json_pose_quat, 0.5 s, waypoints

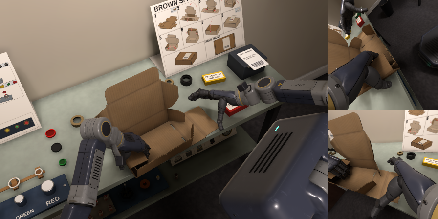R 529 -207 873, -6 74 -67, 100 9 1, 96, tips 15 -36 106, 21 130 107, 4 130 108, -12 131 104, -31 125 83. L 511 82 823, 0 14 -99, 0 99 14, 63, tips 15 -8 125, 21 -85 125, 4 -86 125, -13 -86 121, -28 -88 109. Base. Camera -47 258 1758, 57 -31 -76, -50 -87 -2
{"right": {"position": [0.529, -0.207, 0.873], "rotation": [0.297, -0.616, -0.674, -0.279], "gripper": 0.096, "thumb": [0.015, -0.036, 0.106], "index": [0.021, 0.130, 0.107], "middle": [0.004, 0.130, 0.108], "ring": [-0.012, 0.131, 0.104], "little": [-0.031, 0.125, 0.083]}, "left": {"position": [0.511, 0.082, 0.823], "rotation": [0.002, -0.002, 0.998, 0.070], "gripper": 0.063, "thumb": [0.015, -0.008, 0.125], "index": [0.021, -0.085, 0.125], "middle": [0.004, -0.086, 0.125], "ring": [-0.013, -0.086, 0.121], "little": [-0.028, -0.088, 0.109]}, "base": [0.000, 0.000, 0.000]}

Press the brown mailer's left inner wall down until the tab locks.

{"right": {"position": [0.547, -0.150, 0.842], "rotation": [0.301, -0.622, -0.668, -0.277], "thumb": [0.015, -0.037, 0.106], "index": [0.021, 0.129, 0.107], "middle": [0.004, 0.130, 0.109], "ring": [-0.013, 0.131, 0.104], "little": [-0.031, 0.125, 0.084]}, "left": {"gripper": 0.034, "thumb": [0.015, -0.020, 0.124], "index": [0.021, -0.075, 0.125], "middle": [0.004, -0.079, 0.125], "ring": [-0.013, -0.077, 0.121], "little": [-0.028, -0.083, 0.109]}}
